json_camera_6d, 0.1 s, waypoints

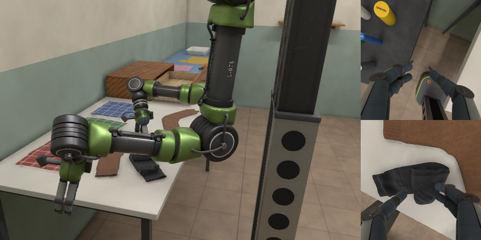R -155 98 1266, 1 97 26, -35 -24 91, 56, tips 0 -37 146, 12 36 147, -12 36 147. L -285 211 778, -24 90 35, -3 -37 93, 34, tips 0 26 145, 12 -25 147, -12 -25 147. Base. Camera 642, 3 -93 -37
{"right": {"position": [-0.155, 0.098, 1.266], "rotation": [-0.935, 0.099, -0.340, -0.354, -0.235, 0.905], "gripper": 0.056, "thumb": [0.000, -0.037, 0.146], "index": [0.012, 0.036, 0.147], "middle": [-0.012, 0.036, 0.147]}, "left": {"position": [-0.285, 0.211, 0.778], "rotation": [-0.971, -0.212, -0.115, -0.029, -0.369, 0.929], "gripper": 0.034, "thumb": [0.000, 0.026, 0.145], "index": [0.012, -0.025, 0.147], "middle": [-0.012, -0.025, 0.147]}, "base": [0.000, 0.000, 0.000]}

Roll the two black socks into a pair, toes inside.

{"right": {"position": [-0.160, 0.102, 1.276], "rotation": [-0.935, 0.096, -0.341, -0.354, -0.220, 0.909], "gripper": 0.064, "thumb": [0.000, -0.041, 0.146], "index": [0.012, 0.040, 0.147], "middle": [-0.012, 0.039, 0.147]}, "left": {"position": [-0.285, 0.211, 0.778], "rotation": [-0.970, -0.215, -0.116, -0.029, -0.371, 0.928], "gripper": 0.034, "thumb": [0.000, 0.026, 0.145], "index": [0.012, -0.025, 0.147], "middle": [-0.012, -0.025, 0.147]}, "base": [0.000, 0.000, 0.000]}
